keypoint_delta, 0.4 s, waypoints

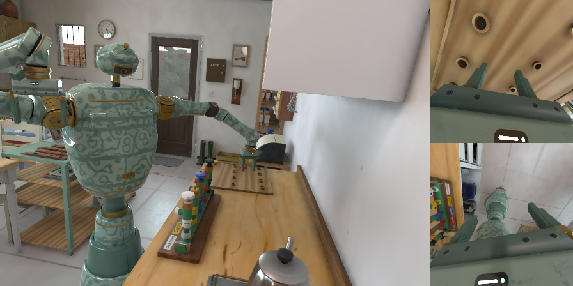R -500 178 774, 0 100 0, -96 0 -26, 110. L 249 557 1525, 0 100 1, -96 0 -27, 60. Base. Camera 619, 2 26 97, 100 -8 0

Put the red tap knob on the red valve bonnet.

R502498505499501500499500500 L501502504500500499500500499 B477544535
